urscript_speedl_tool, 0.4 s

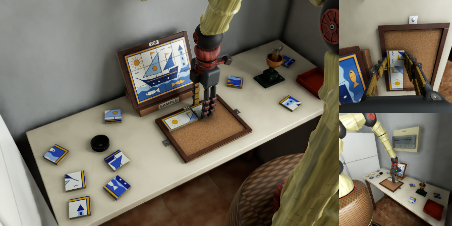R 108 804 818, -1 100 -1, 50 -1 -87, 56. Camera 1663, 0 72 70, 100 0 0

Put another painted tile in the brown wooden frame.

speedl(in_tool([-0.005, -0.007, 0.011, -0.01, 0.00, 0.00]), a=5)
rq_move(119)
